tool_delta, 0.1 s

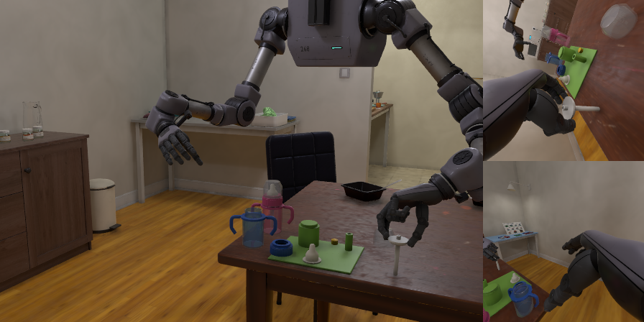R -129 243 1266, 64 68 -37, -13 -37 -92, 96, tips 15 -12 123, 26 105 124, 5 106 125, -16 106 122, -40 102 103. L 364 381 1024, -37 84 -38, 80 8 -60, 42, tips 15 -17 124, 23 -75 125, 5 -72 125, -11 -40 65, -27 -37 59. Base. Camera 475, 0 19 98, 100 0 0

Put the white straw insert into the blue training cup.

R500500500t500500500i500500500r500500500 L500500500500500500484t501495499i500504500m500502500r500500497l500500498 B500500500
